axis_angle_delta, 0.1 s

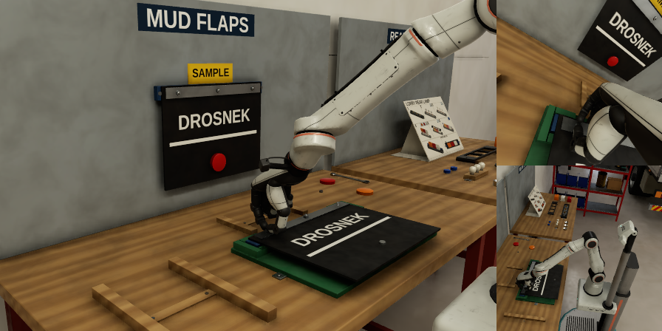R 625 107 44, 2 1 -100, 96 -28 1, 0, tips 24 50 155, 26 79 157, 9 61 105, -14 57 93, -30 56 84. Base. Camera -71 893 460, 68 -70 -23, -71 -70 1

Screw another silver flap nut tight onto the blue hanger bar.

position: -0.1 0.0 -0.1; rotation: -0.01 0.01 -1.00 8.0; thumb: 0.1 0.7 -0.2; index: 0.1 -0.5 -0.3; middle: 0.0 -0.1 -0.5; ring: 0.0 0.0 -0.4; little: 0.1 0.0 -0.4
